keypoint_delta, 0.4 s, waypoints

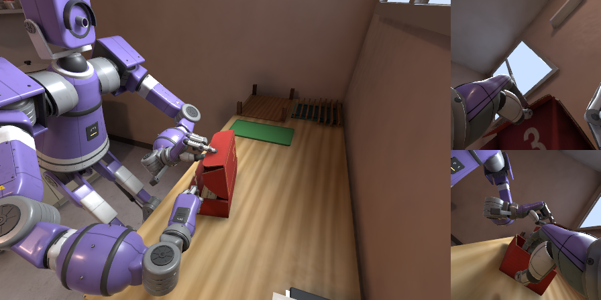R -108 486 386, 11 77 63, 12 -64 76, 50, tips 15 14 125, 24 79 125, 6 80 125, -10 40 66. L -46 359 484, 98 13 -18, -13 99 2, 0, tips 16 -40 123, 16 -56 127, 6 -45 63, -11 -43 56. Base. Camera 1372, -1 59 81, 100 2 0

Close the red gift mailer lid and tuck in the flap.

R501509501499494506497516485t500500500i500500500m500480496r500500500 L504503499499508500501499500t500503500i500498500r500500500
